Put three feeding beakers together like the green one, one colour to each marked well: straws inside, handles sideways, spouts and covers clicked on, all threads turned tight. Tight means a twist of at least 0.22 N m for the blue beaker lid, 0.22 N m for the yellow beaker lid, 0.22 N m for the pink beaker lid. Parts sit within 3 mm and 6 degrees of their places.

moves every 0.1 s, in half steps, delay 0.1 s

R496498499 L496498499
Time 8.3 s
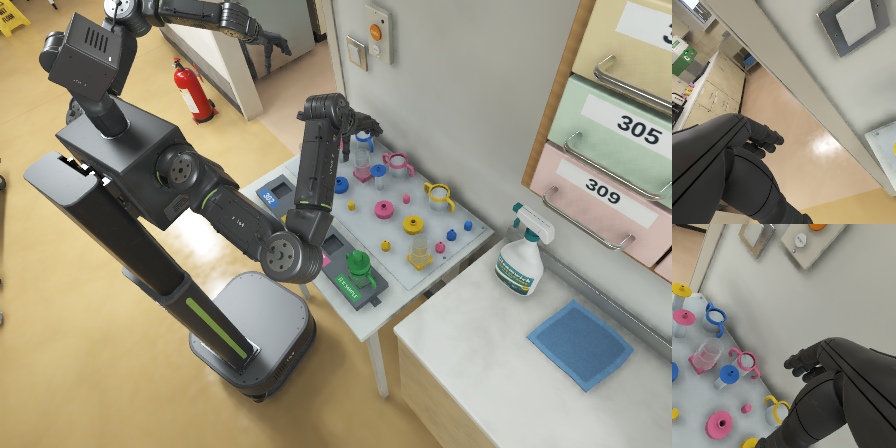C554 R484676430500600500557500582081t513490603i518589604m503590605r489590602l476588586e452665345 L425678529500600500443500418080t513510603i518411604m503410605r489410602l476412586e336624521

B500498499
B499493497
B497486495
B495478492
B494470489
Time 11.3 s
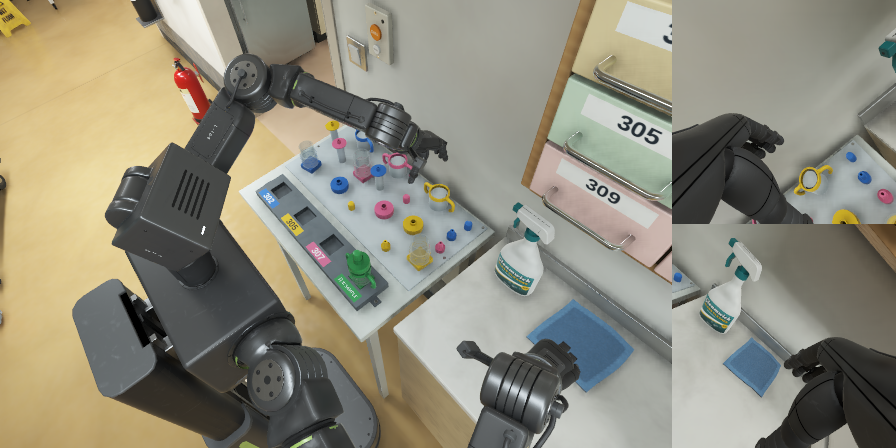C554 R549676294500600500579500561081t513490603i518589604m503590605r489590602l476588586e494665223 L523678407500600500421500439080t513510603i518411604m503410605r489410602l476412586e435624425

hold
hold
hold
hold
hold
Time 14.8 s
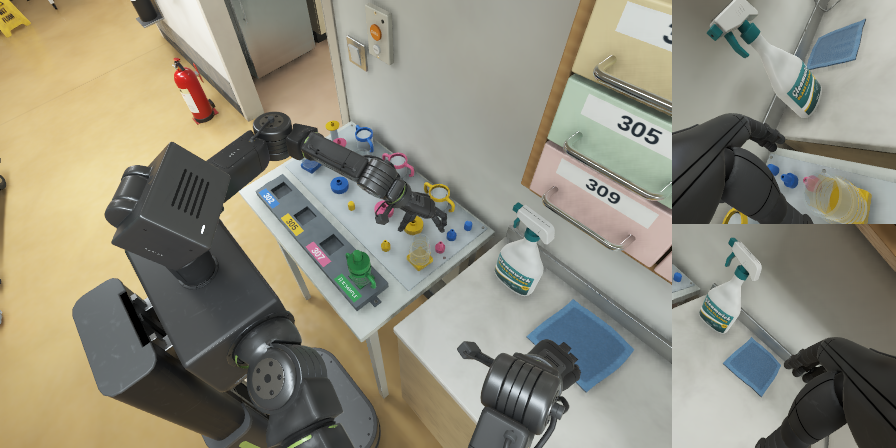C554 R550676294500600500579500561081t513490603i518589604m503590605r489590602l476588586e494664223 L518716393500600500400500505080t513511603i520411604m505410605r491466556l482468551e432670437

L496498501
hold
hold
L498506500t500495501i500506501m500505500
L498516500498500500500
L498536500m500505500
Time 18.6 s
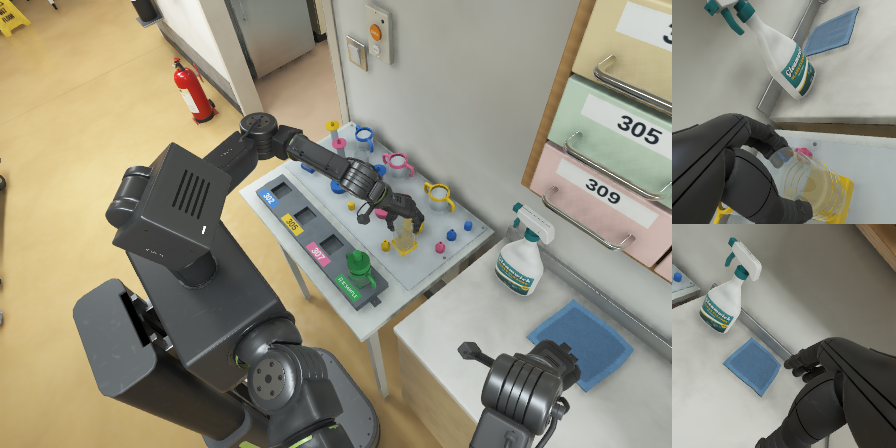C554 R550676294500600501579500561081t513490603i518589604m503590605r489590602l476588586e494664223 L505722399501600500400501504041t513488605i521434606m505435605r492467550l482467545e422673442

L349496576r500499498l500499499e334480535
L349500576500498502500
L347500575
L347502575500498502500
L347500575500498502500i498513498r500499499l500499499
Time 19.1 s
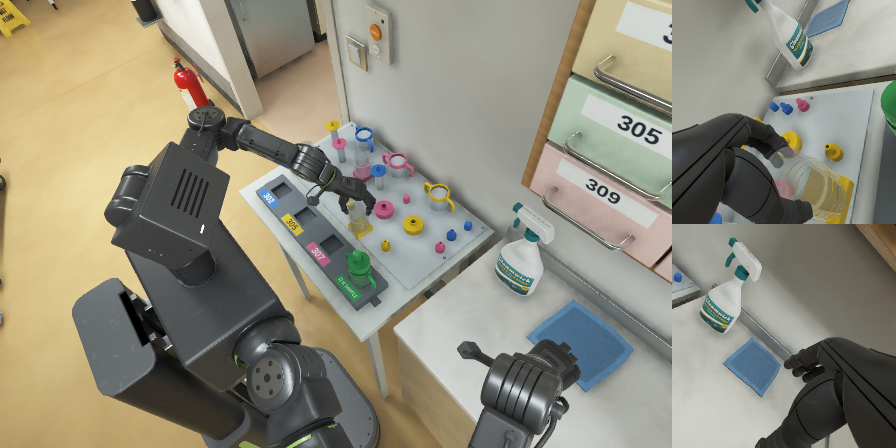C554 R549676294500600501579500561081t513490603i518589604m503590605r489590602l476588586e494664223 L476721415501600500400501503041t513488605i521434606m505435605r492466548l482466544e388669449

L347500575500496502500
L349502576
L351504574
L371512565
L401522548500498500500
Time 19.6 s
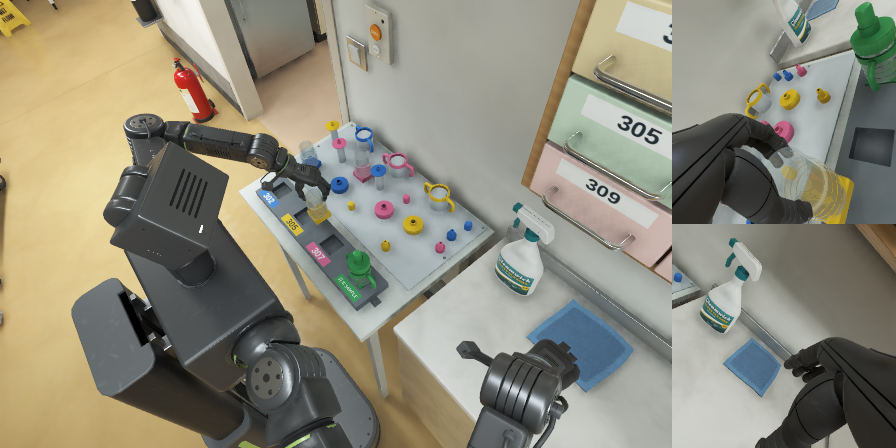C554 R549676294500600500579500561081t513490603i518589604m503590605r489590602l476588586e494664223 L446721430500600500400500501041t513488605i521434606m505435605r492465547l481465543e353662439

L436526532
L467520517
hold
hold
hold
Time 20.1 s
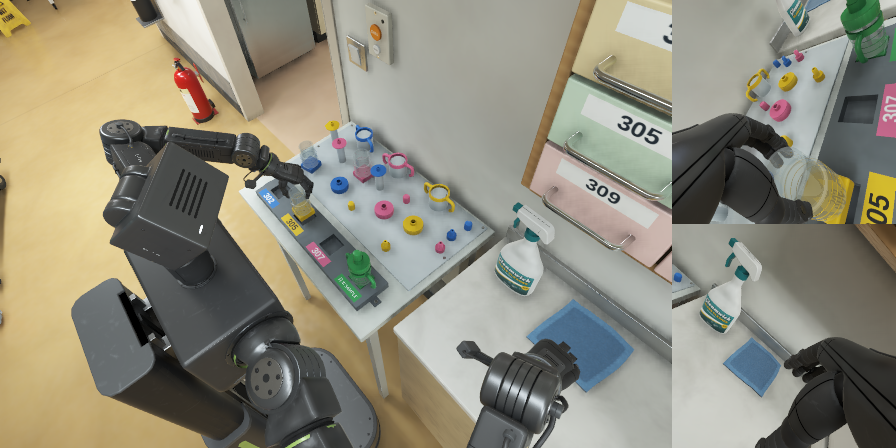C554 R549676294500600500579500561081t513490603i518589604m503590605r489590602l476588586e494664223 L436725436501600500400501500041t513488605i521434606m505435605r492465547l481465543e342659432

hold
Lt503476495r500499500
hold
L500498498
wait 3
L498522498
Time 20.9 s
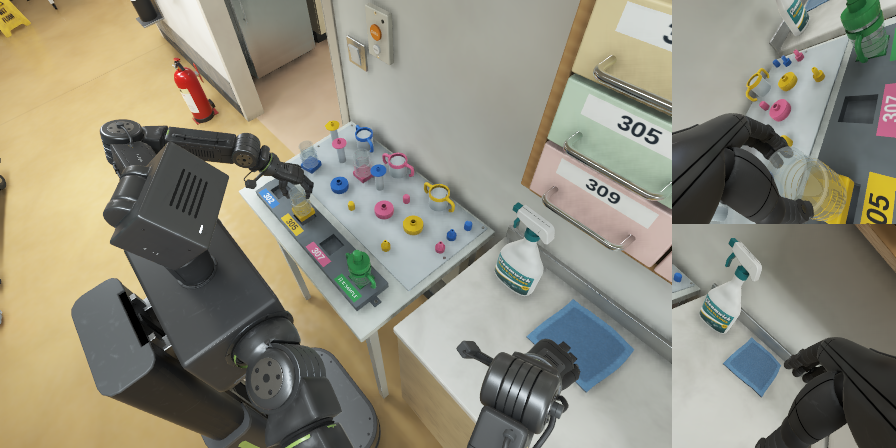C554 R549676294500600500579500561081t513490603i518589604m503590605r489590602l476588586e494664223 L436725436500600500400500500041t514488605i521434606m505435605r492464547l481465543e342659432

L498542498
L498546498
L498536500
L498522500
L498512498
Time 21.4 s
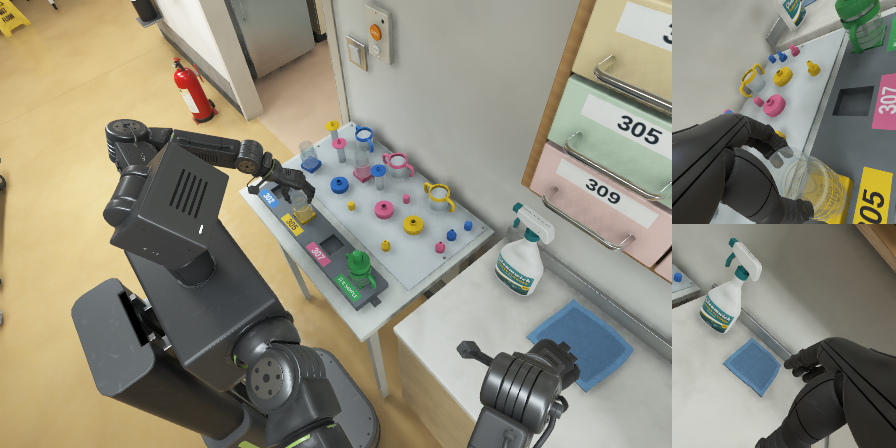C554 R549676294500600500579500561081t513490603i518589604m503590605r489590602l476588586e494664223 L436731435500600500400500500041t514488605i521434606m505435605r492464547l481465543e344660433

L498506498
hold
hold
L498498500
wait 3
L498500498t501479496i498511498m500509498
L498502498500498500500t500491499i499505499m500504499
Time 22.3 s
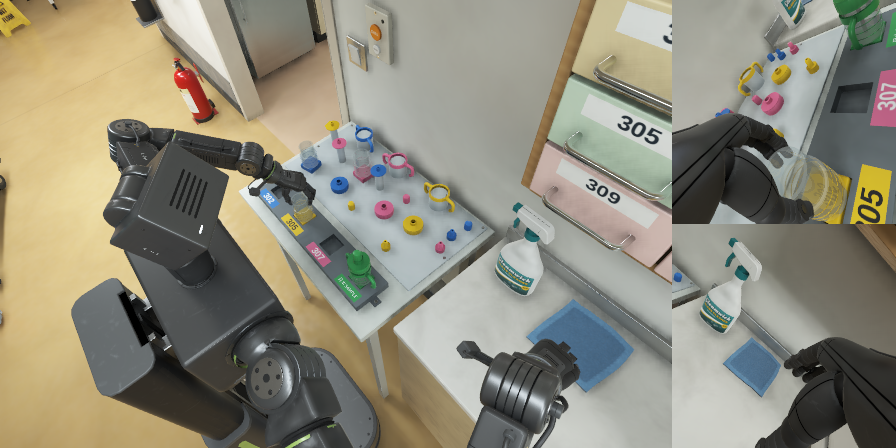C554 R549676294500600500579500561081t513490603i518589604m503590605r489590602l476588586e494664223 L436733436500600500400500500041t514488605i520434606m505435605r492464547l481465543e344660433

Lt500501500i500499500m500499500
L498500498500500500500m500499500
L498486498t501501500i500498500m500498500
L498468500t501502500i500498500m500498500
L500438502t500504500i500495500m500496500
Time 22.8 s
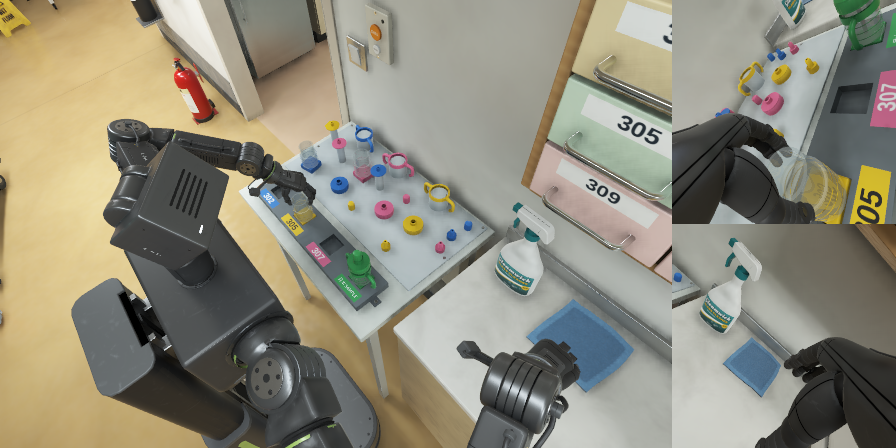C554 R549676294500600500579500561081t513490603i518589604m503590605r489590602l476588586e494664223 L436732435500600500400500500046t514491605i520431605m505432605r492464547l481465543e344660433

L500418510t499509500i500491500m500491500r500502502l501502502
L499430540500504500500t499513500i500487500m500486500r500502505l501501504
L501454579500510500500r500501504
L502480620500514500500r500500503l500500502
L503492649500518500500t500501500r500500502l500500501
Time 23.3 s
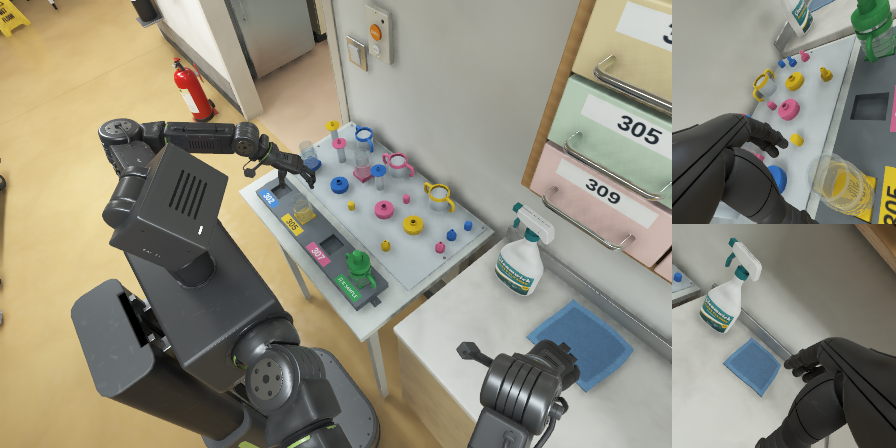C554 R549676294500600500579500561081t513490603i518589604m503590605r489590602l476588586e494664223 L436720443500600500400500503074t513504605i520417606m505418605r492466551l482467546e342658432

L503496663500518500500l500500501
L502498667502520498500r500500502l500500501
L502508665502520498500l500500501
L504518657502518498500r500500502l500500501
L503532626502514500500l500500501
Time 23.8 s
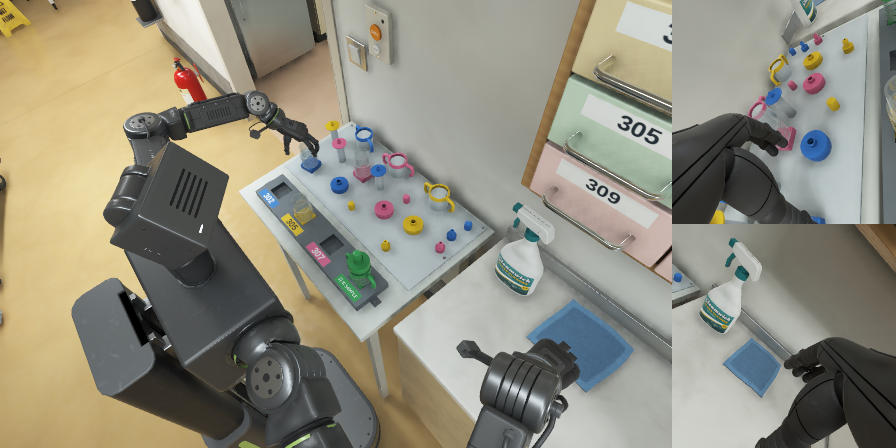C554 R549676294500600500579500561081t513490603i518589604m503590605r489590602l476588586e494664223 L437720476500600499401500516075t513505605i520417606m505417605r492466554l482467548e353662440

L501540589502510500500r500500502l500500501
L500532549l500500501
Ll501501501
L497508506
hold
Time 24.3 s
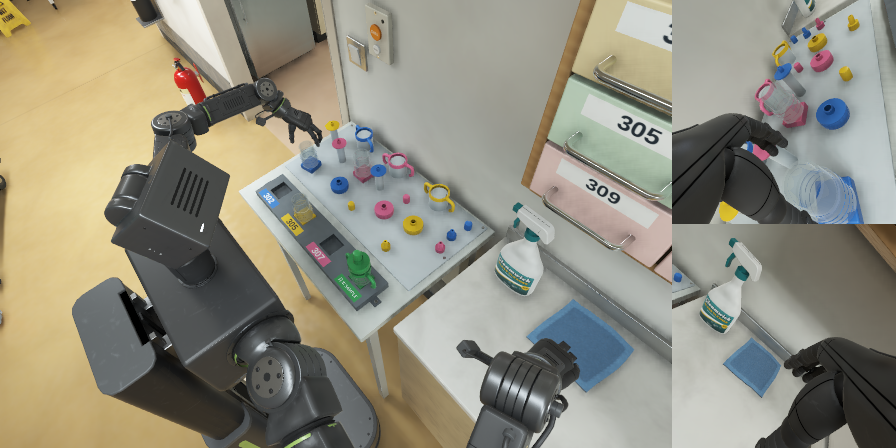C554 R549676294500600500579500561081t513490603i518589604m503590605r489590602l476588586e494664223 L438726491500600499402501522075t513505605i520417606m505417605r492466556l482467550e367667445

hold
L498500498
L498508498t500496500i500504500m500505500
L498524498e508500503
L498538498i500504500m500505500
